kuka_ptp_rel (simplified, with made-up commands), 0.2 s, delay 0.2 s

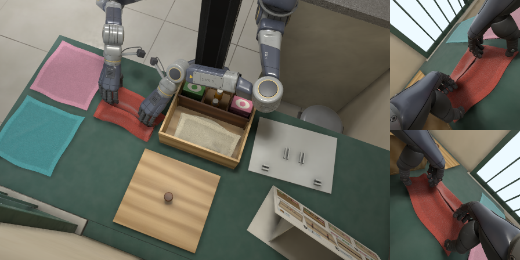R joints 84 46 -86 122 40 -78 18, 428 -253 30, 2 0 -100, 99 16 2, 58, tips 15 11 124, 21 83 125, 4 83 126, -13 84 122, -27 86 109. L joints 8 85 -101 95 47 -62 70, 462 -98 31, 2 -1 -100, -86 51 -2, 47, tips 15 -17 124, 21 -78 126, 4 -79 125, -13 -79 122, -27 -81 109. Torso joints 500. Base. Camera 891 154 1130, -36 -6 -93, -33 94 7

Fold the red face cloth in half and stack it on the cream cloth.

R: PTP_REL {A1 0.30, A2 -0.04, A3 -0.15, A4 -0.03, A5 0.04, A6 0.15, A7 -0.21}
R: GRIP(57.9)
L: PTP_REL {A1 0.04, A2 -0.12, A3 -0.09, A4 -0.03, A5 -0.15, A6 0.09, A7 0.03}
L: GRIP(47.7)
L: SET_index({index_x 0.0, index_y -1.0, index_z -0.2})
L: SET_ring({ring_x 0.0, ring_y -1.1, ring_z 0.0})
